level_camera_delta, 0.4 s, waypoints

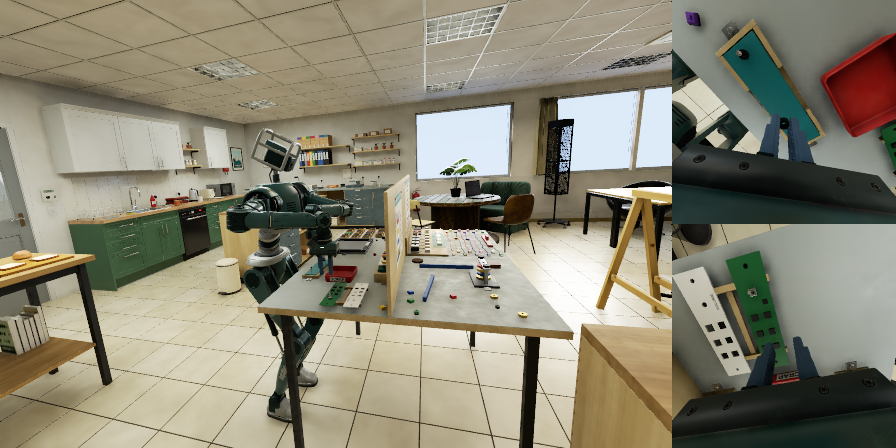R -65 400 1119, 0 100 0, -96 0 28, 26. L -120 400 1393, 1 100 0, 45 0 -89, 12. Base. Camera 492, -1 19 98, 100 7 0

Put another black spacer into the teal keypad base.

R500500500 L500500500500500500488 B500487500
